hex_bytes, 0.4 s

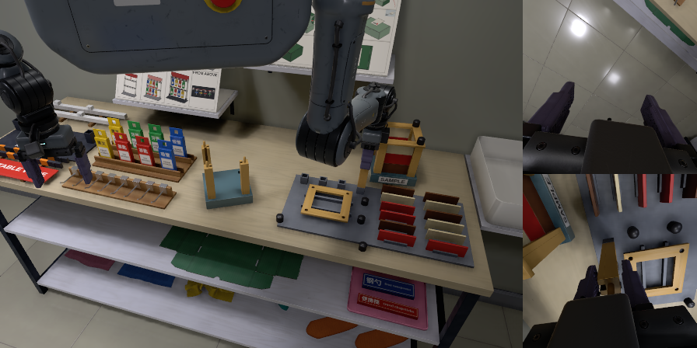R 306 643 893, 0 100 0, -28 0 -96, 33. L -446 505 645, 0 100 0, 99 0 12, 94. Base. Camera 1555, -1 61 79, 100 1 0

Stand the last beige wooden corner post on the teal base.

8007FF7A0800800800FFA800800800800800800000800800800
